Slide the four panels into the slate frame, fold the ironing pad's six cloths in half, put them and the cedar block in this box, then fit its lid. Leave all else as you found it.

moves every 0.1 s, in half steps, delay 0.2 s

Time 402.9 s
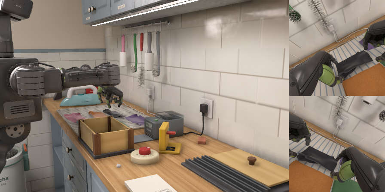C510 R455580636489597522590500544021t515522624i515573625m507543574r490540566l479539559e461528540 L440579667510597478410499455022t515479624i515428625m507457574r490460566l479461559e342550643

R500524498t500501500i500499500m500501500r499500500l500499500 L497518494t500493499i500507499m500500499r500500499l500499499
R499524496500500502500t500505499i500495499m500500499r500501499l500500499 L497518494500502502500t500499500i500502500m499500500r500501500l500499500
R499524496t499499501i499499501m500500502r500500501l500500501 L497518496t501493499i501508499m500500499r500500499l500499499
R501524496t500504500i500497500m500500501 L499518496500500500500t500499500i500501500m500500501r500500501l500500501
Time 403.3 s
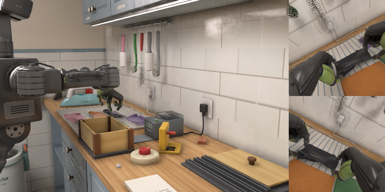C510 R455585637489597522590501544015t515527624i516569625m506544573r490540565l479539559e461531541 L439583667510597478410499456014t515474624i516433625m507457573r490460566l478461559e341552643

R499520496t500498500i499500500 L499516496t500493499i500507498m500500499r500499498l501500499
R497516496 L499512496t499503501i499496501m500500501r500500501l501500501
R500512498t500498500 L499508496i499496501
R500506498 L499504496t500504501r500500501
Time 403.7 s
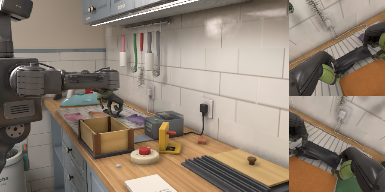C510 R455590636488597521590502544013t515528624i515567625m506544574r490540566l479539559e460534541 L439588666510597478410499456007t515469623i516438624m506457573r490460565l479461559e341553642

R499502496 L500500498
hold
hold
hold
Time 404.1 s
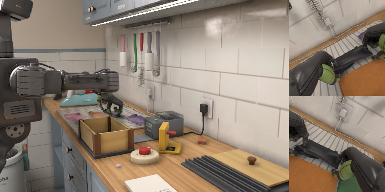C510 R455592637488597522590502544014t515526624i515567625m506544574r490540566l478539559e460534541 L439589667510597478410499456014t515474624i515433625m507457574r490460566l479461560e341554642

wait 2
R502500498
hold
R499502496
Ri500500501
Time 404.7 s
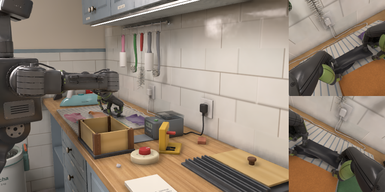C510 R456592637488597522590502544014t515527624i515567625m506544574r490540566l478539559e460535541 L439589667510597478410499456014t515474624i515433625m507457574r490460566l479461560e341554642

hold
hold
R500502498i500501500
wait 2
Ri500500501
Rt500502500i500498500
R502502500t501507499i501493499m500500498r500501498l500500499
R504502499t500504500i500496500m500500501r500501500l501500500
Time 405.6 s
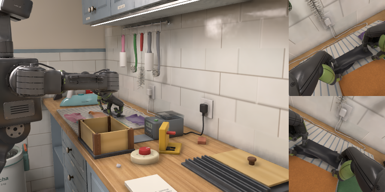C510 R456592637488597522590501544013t515527624i515566626m506544574r490540566l478539559e460535541 L439589666510597478410499456014t515474624i515433625m507457574r490460566l479461560e341554642

R504500499t500503500i500496500m500500501r500500501
R504500499t499502500i500496500l500500501
R504502499t499503500i500496500
R506500499t500503500i500496500
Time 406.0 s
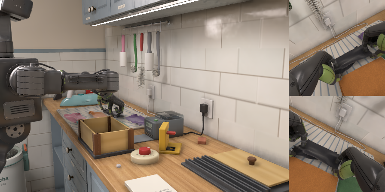C510 R457593637488597522590501544005t515531624i516560625m506544574r490540566l479539559e460535541 L439589667510597478410499456014t515474624i515433625m507457574r490460566l479461560e341554642

R506500501t500504500i500496500
Rt501505500i501495500
R502502498i501496500
Rt501505500i501495500
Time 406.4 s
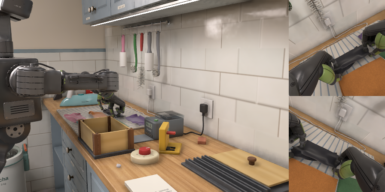C510 R458593638488597522590501544000t514534624i516555625m506544574r490540566l478539560e460535542 L439589667510597478410499456014t515474624i515433625m507457574r490460566l479461560e341554642

Rt500505500i500495499
Rt500505500i500495499
Rt500506500i500495499
Rt501507499
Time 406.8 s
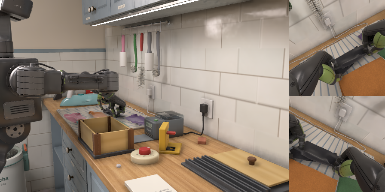C510 R458593638488597522590501544000t515538625i517552626m506544574r490540566l478539560e460535542 L439589667510597478410499456014t515474624i515433625m507457574r490460566l479461560e341554642

Rt501508499i501496499
Rt501506499i500499500
Rt501509497i501495498m500500499r500500499l501500499
Rt502514495i502489496m500500497r500500497l501500497
